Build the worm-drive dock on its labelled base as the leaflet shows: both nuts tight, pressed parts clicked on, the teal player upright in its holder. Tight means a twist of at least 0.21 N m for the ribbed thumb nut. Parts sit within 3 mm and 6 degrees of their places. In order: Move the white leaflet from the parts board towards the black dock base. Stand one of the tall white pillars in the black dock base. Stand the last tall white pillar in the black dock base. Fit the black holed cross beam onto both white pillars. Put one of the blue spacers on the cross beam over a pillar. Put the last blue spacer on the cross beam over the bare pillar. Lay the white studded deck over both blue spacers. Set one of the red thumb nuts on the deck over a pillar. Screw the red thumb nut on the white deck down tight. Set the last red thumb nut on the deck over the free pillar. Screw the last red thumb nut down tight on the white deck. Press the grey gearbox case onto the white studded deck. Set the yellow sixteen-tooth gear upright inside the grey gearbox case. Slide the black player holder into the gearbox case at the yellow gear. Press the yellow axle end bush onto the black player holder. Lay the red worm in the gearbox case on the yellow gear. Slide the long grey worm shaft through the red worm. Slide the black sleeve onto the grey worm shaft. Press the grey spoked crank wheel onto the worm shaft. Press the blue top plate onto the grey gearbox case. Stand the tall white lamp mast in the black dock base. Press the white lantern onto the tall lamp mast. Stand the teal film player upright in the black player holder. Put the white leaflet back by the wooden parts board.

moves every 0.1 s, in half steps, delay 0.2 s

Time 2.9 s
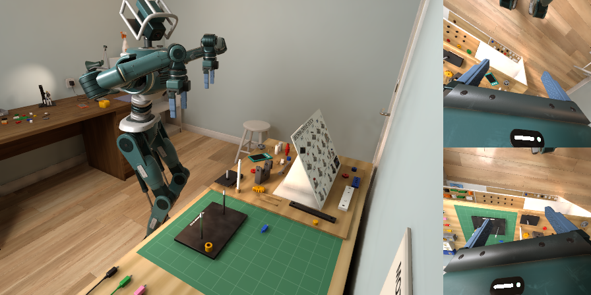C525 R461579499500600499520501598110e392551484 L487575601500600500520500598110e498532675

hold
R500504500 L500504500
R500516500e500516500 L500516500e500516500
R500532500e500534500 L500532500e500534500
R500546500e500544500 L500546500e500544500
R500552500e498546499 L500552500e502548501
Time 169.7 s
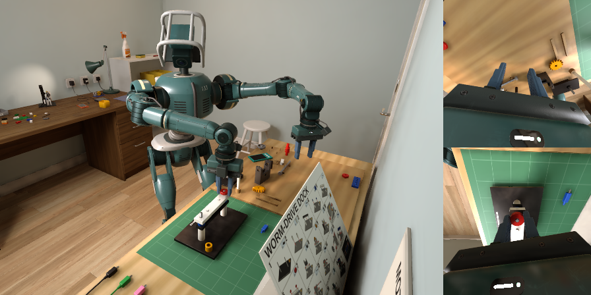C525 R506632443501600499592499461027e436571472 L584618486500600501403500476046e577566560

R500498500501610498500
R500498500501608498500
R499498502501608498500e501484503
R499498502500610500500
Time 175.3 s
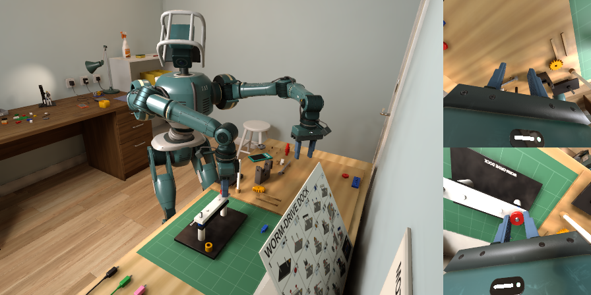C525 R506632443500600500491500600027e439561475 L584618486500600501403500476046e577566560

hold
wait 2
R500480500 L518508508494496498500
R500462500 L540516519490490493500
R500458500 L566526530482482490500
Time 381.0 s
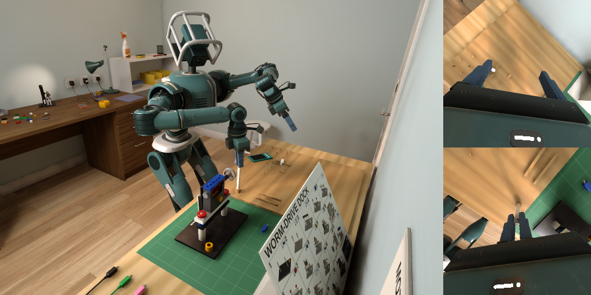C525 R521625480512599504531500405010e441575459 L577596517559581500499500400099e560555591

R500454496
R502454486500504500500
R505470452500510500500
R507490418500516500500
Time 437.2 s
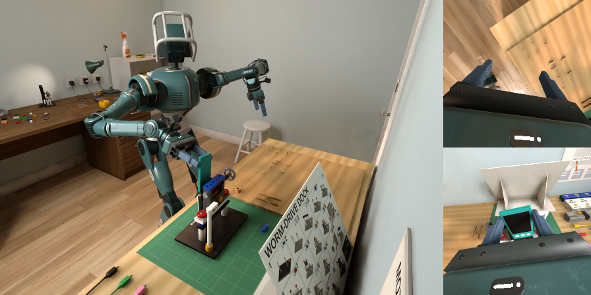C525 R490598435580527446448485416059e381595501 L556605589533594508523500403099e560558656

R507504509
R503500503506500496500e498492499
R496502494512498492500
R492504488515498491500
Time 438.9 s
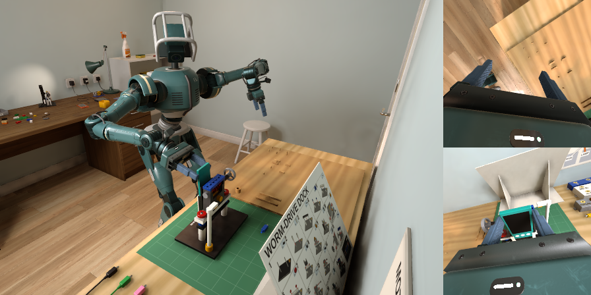C525 R489608432583527451448502414060e381597501 L556605589533594508523500403099e560558656

R500540500
R500530500
R500518500
hold
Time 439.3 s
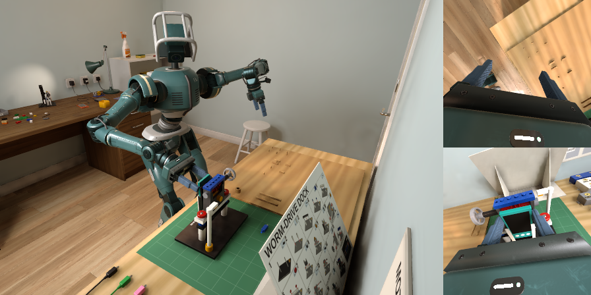C525 R490617432583527451448502414060e382600502 L556605589533594508523500403099e560558656

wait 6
R499502502
R499504502
R497504501
R498504499
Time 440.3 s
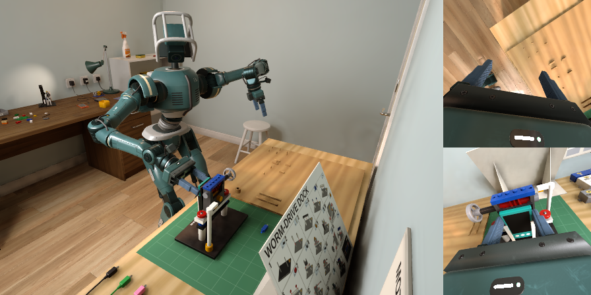C525 R490619432582527451448502414060e382601502 L556606589533594508523500403099e560558656

hold
R497502501500500500512
hold
hold
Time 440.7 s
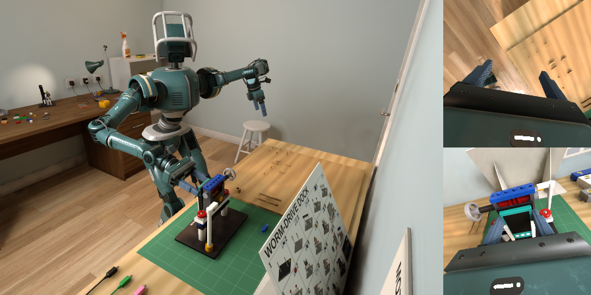C525 R490620432583528451448502414060e382601502 L556606589533594508523500403099e560558656

hold
hold
hold
R488494508
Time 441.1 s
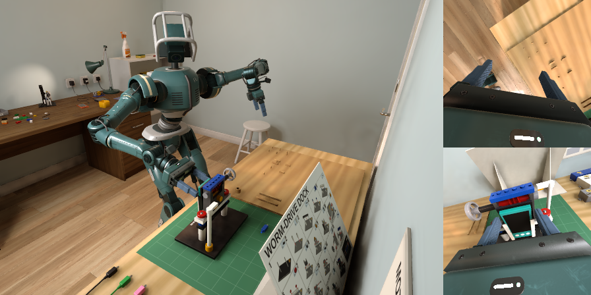C525 R490620432583527451448502414072e382601502 L555605589533594508523500403099e560558656

R472490519
R459486526
R453484528
R459486524
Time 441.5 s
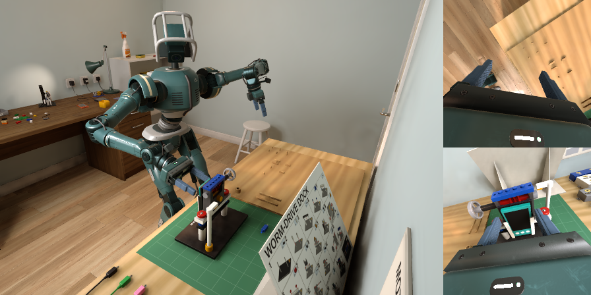C525 R487619434582528451448502415072e378600503 L556606589533594508523500403099e560558656

R471490518
R485494509
hold
hold
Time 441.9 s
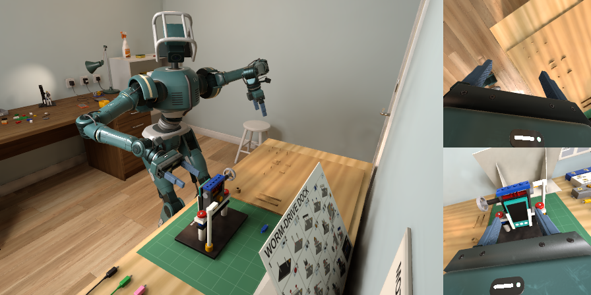C525 R477616439582527450448502415072e368597506 L555605589533594508523500403099e560558656

hold
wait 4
R491490507
R477476514
R462458523
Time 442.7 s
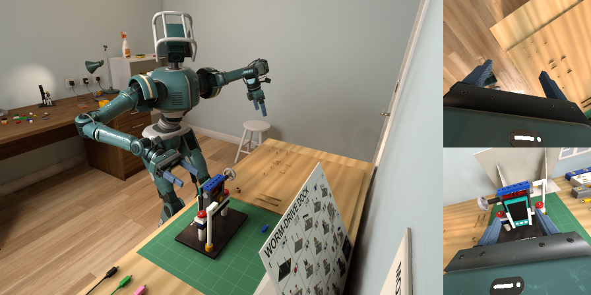C525 R477616440582527451448502415072e368597506 L555605589533594508523500403099e560558656

R452446532
R443438537
R441438538
R444440535
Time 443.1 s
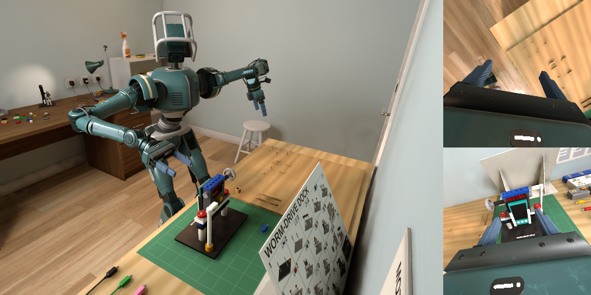C525 R470607444582527450448502415072e359591510 L556605589533594508523500403099e560558656

R450444531
R464458524
R479474515
R491488507
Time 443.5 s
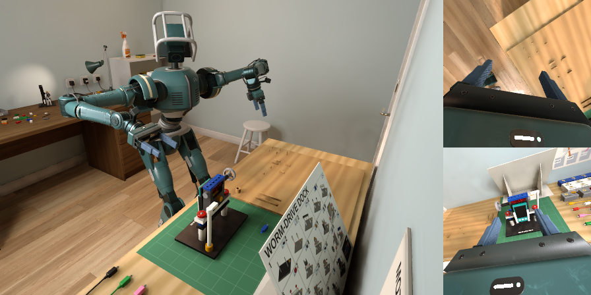C525 R456593453582527450448501415072e346578521 L555605589533594508523500403099e560558656

hold
hold
hold
hold
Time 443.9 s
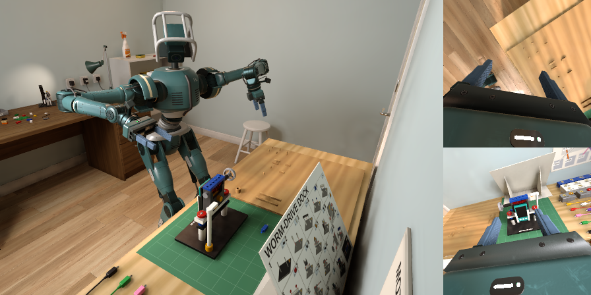C525 R454591454583528451448501414072e345577522 L555605589533594508523500403099e560558656

hold
R499502497
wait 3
B501499501
B502496505
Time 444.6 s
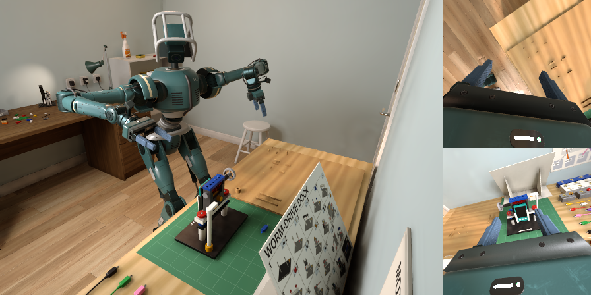C525 R454591454583528451448501414072e345577522 L555605589533594508523500403099e560558656

B503493510
B504489515
B505485520
B506481525
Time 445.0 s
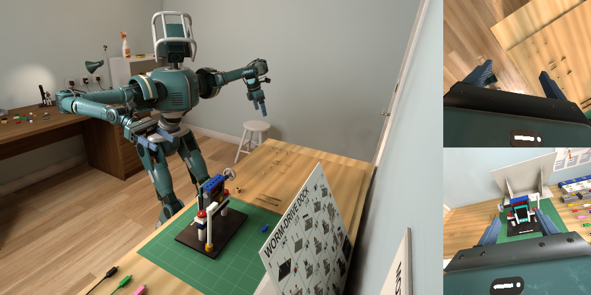C525 R458591452584528453451501413072e347577516 L555605590533594508525500403099e558558656

B508478529
B509476533
B511473537
B512470541
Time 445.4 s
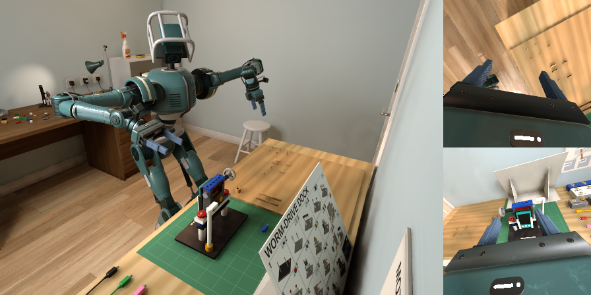C525 R466591446587528459457501410072e350577505 L553605591532594511532500405099e552558658

B512468544
B513467546
B514465547
B514464549
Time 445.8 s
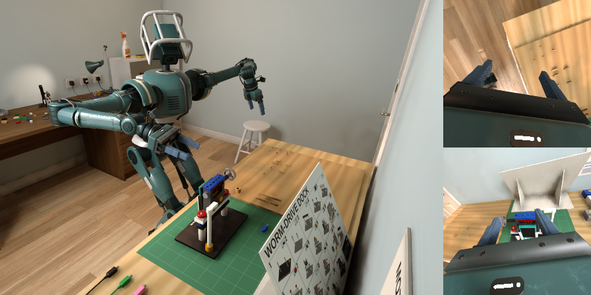C525 R485591438592528473471501404072e363577476 L550605593530594515546500411099e538558659

B514463550
B514463551
B515463551
B515464550
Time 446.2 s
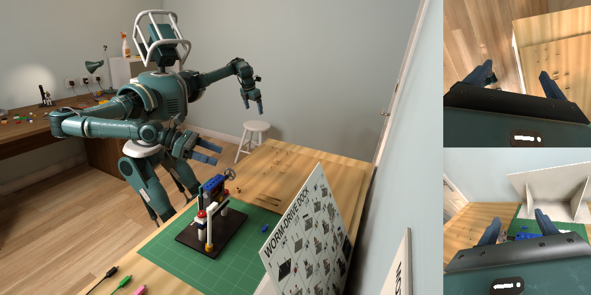C525 R503591432595528485484501401072e375577457 L547605595528594519557500418099e528558659

B514464549
B513466547
B513467545
B512469542
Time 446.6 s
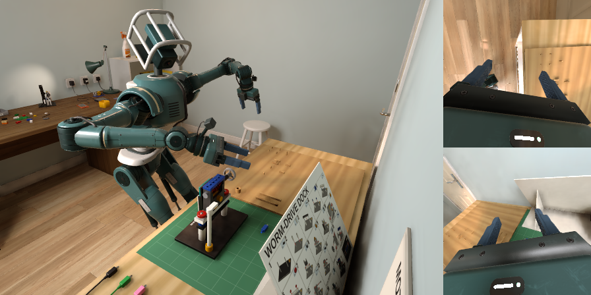C525 R525591429596528500500501400072e394577434 L543605597525594524569500428099e514558657

B511471539
B510474536
B509477532
B507480528
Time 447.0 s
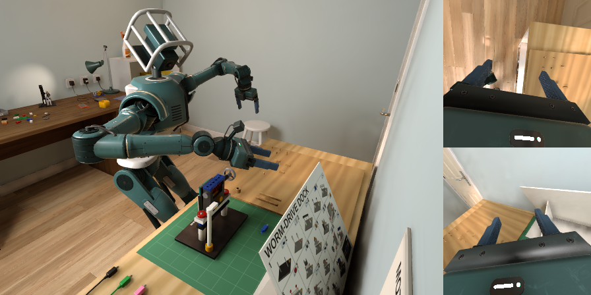C525 R545591429595528514514501401072e417577413 L539605597521594527579500438099e500558652

B506483523
B505486518
B503490513
B502494508
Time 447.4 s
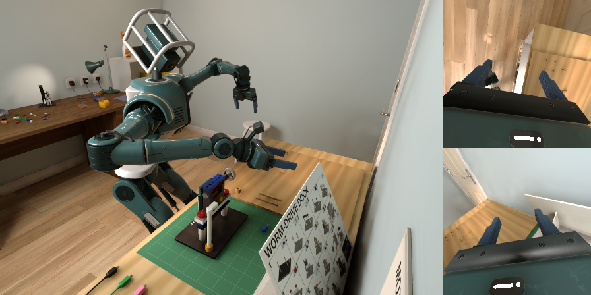C525 R554591430594528520520501402072e427577406 L537605598519594528583500444099e495558650

hold
hold
hold
hold
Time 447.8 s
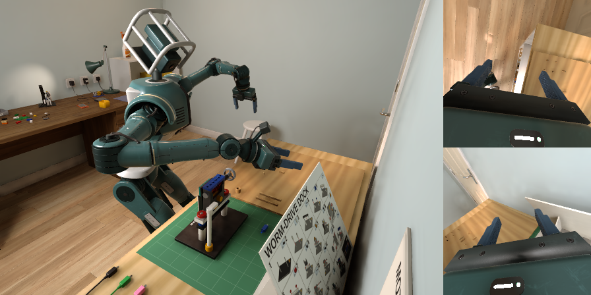C525 R557591430594528522522501403072e432577403 L536605598519594529584500446099e493558649

hold
R499488491488494512497
R497476481474488526500
R493468465464482533497
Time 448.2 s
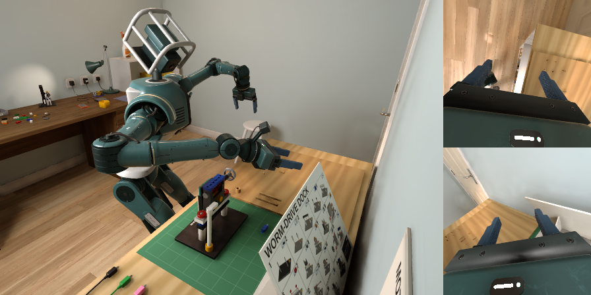C525 R557591430593529522523501403072e431577403 L536605598519594529584500446099e493558649

R490468446460478537500
R487472427456476542497e588524507 Le500500500
R483478406453476545500e605510514
R482488395451476549497e607490524 Le500500500
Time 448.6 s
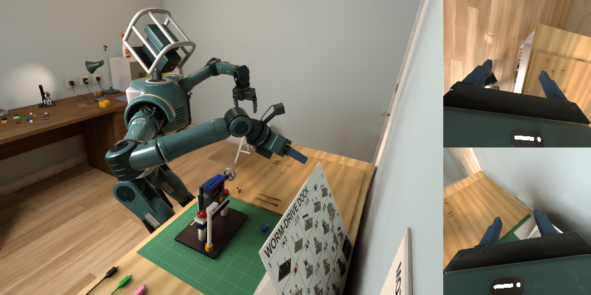C525 R555584420579557523539482410064e440581403 L536605598519594529584500446099e493558649

R481500392451476549500
R481510401449474548497
R482520414449476548500
R483522437456480542497
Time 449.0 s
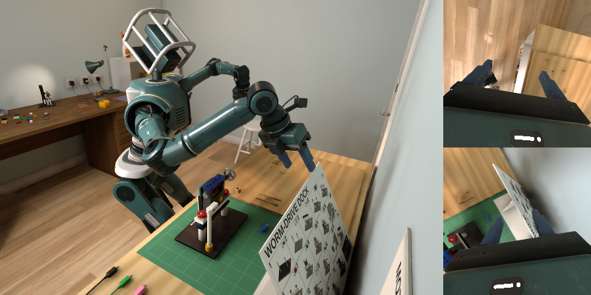C525 R551582396546589506567470432058e467578409 L536605598519594529584500446099e493558649

R487518460464484533500
R494512478476492520500
hold
R499502497
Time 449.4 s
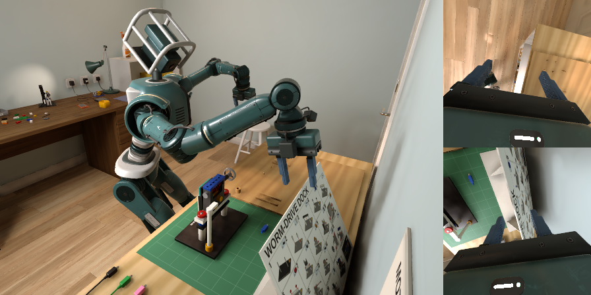C525 R548586387524596488581473448055e474573413 L536605598519594529584500446099e493558649

hold
R500502500500500500500
hold
R500500500
hold
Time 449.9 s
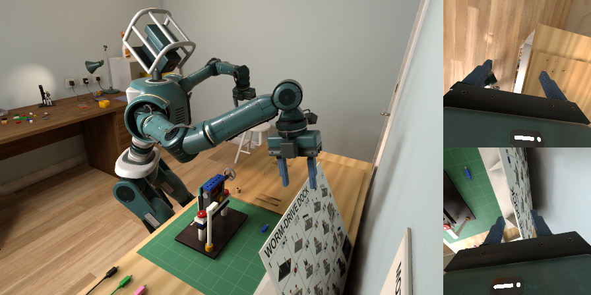C525 R548586386522596486582474449055e475573414 L536605598519594529584500446099e493558649

hold
R500516489495502491500
R499530482490502483500
R502536481486500481500
R509536489486500481500
R514534493490500483500
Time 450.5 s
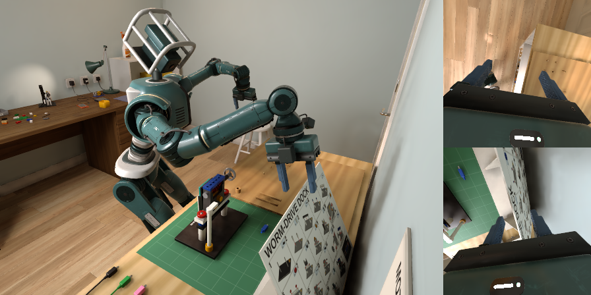C525 R548590384530593481579464450055e467578409 L536605598519594529584500446099e493558649

R511530494492500483500
R506518496
R501506498499500497500
hold
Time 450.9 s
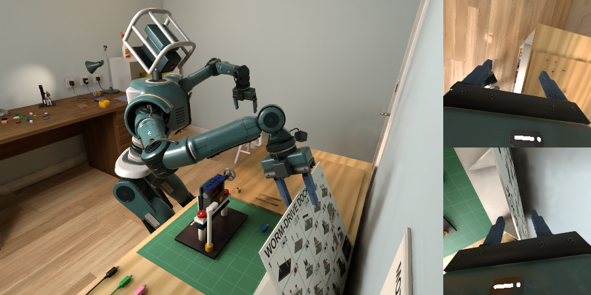C525 R550597382541588474574452453055e461581407 L536605598519594529584500446099e493558649

R500500500500500500494
hold
hold
R500500500500500500494
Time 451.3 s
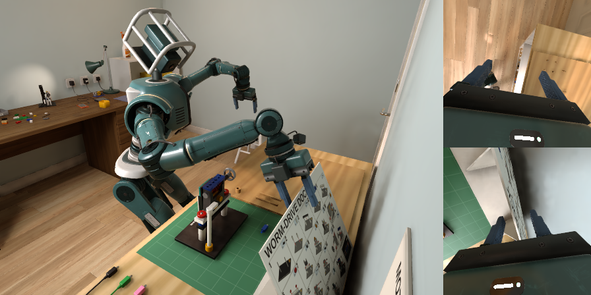C525 R551598382542587473573451453049e460582407 L536605598519594529584500446099e493558649

hold
R500500500500500500494
hold
R500500500500500500494
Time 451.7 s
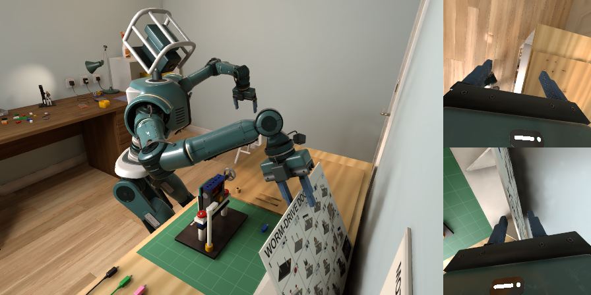C525 R551598382542587473573451453038e460582407 L536605598519594529584500446099e493558649

hold
R500500500500500500494
hold
R500500500500500500494
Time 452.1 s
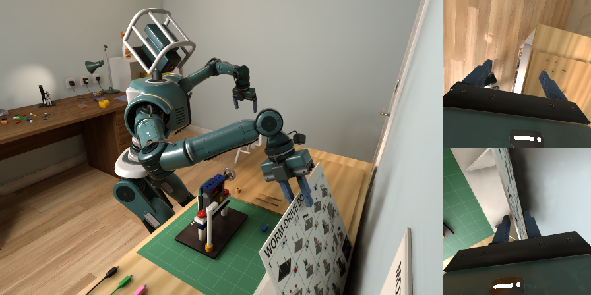C525 R551598382542587473573451453026e460582407 L536605598519594529584500446099e493558649

hold
R500500500500500500494
hold
R500500500500500500496
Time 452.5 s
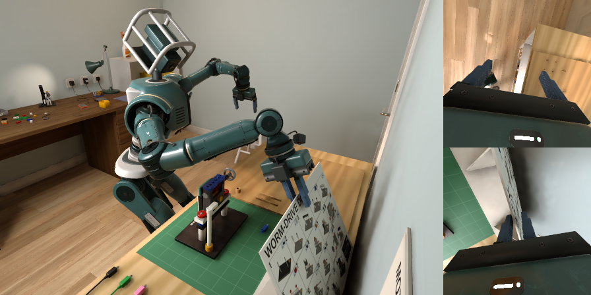C525 R551598382542587473573451453014e460582407 L536605598519594529584500446099e493558649

hold
R500500500500500500497
hold
R500500500500500500497
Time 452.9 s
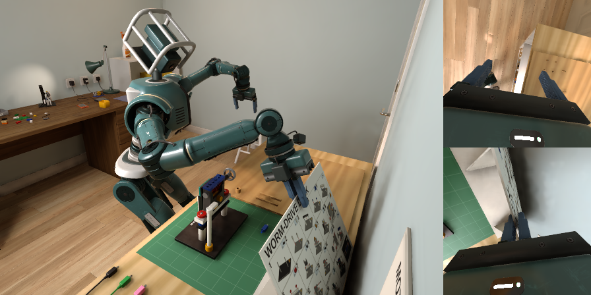C525 R551598382542587473573451453003e460582407 L536605598519594529584500446099e493558649

hold
hold
R500500500500500500504
hold
R498500499
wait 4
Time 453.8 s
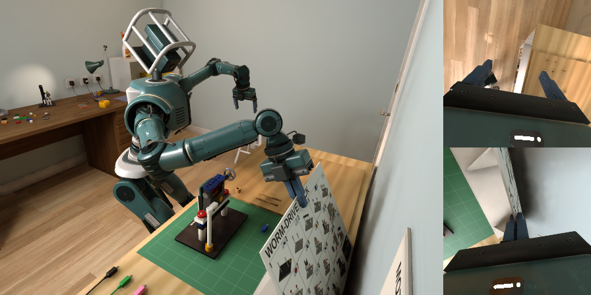C525 R550598382542587473573450453003e460582406 L536605598519594529584500446099e493558649

hold
R500480500
R499460502
R500446504
R502444510
R512458533
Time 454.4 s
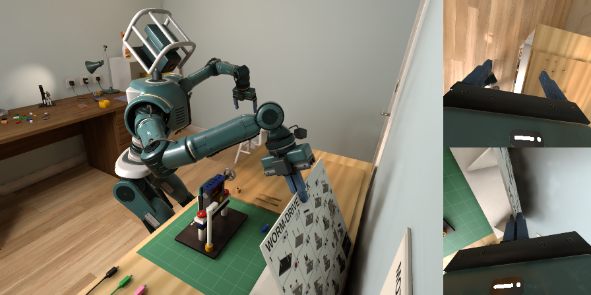C525 R550591382541587474574451453003e463580408 L536605598519594529584500446099e493558649

R520476561
R526488578
R527494581
R528498583
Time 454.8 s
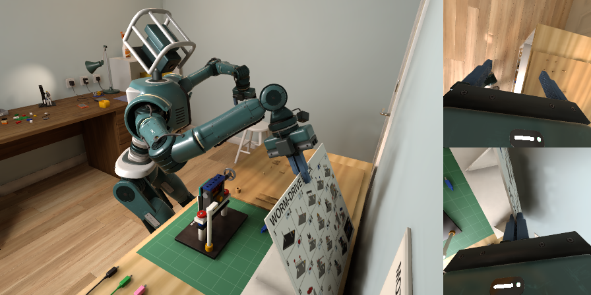C525 R553585391541587473573451453003e467578409 L536605598519594529584500446099e493558649

R528498583498498499500
R528496583
R528496583
R526498583501498498500
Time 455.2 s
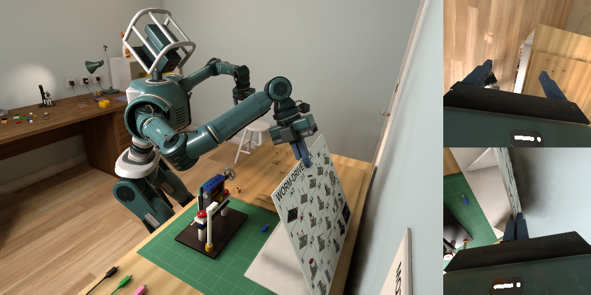C525 R559585410541587473574451453003e474578412 L536605598519594529584500446099e493558649

R526496583
R526496583
R528496583
R528496583
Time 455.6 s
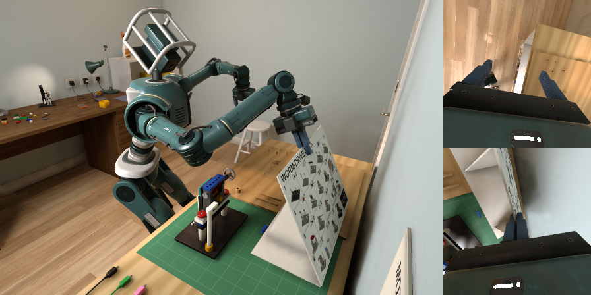C525 R565584428541587474574451454003e482578418 L536605597519594529584500446099e493558649

R528496583e536480537
R526496583e534476538
R526496583499498497500e538480544
R528498583e536476548
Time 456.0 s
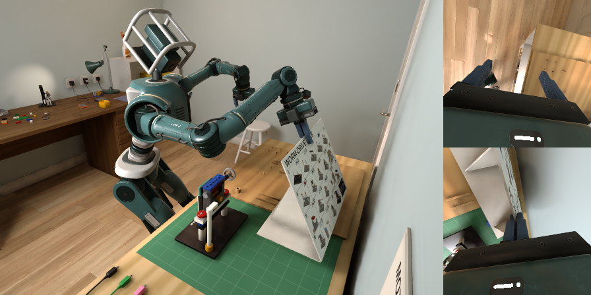C525 R571584446541587474574451454003e492575427 L536606598519594529584500446099e493558649

R528496583e530472547
R526494583
R526496583
R526496583
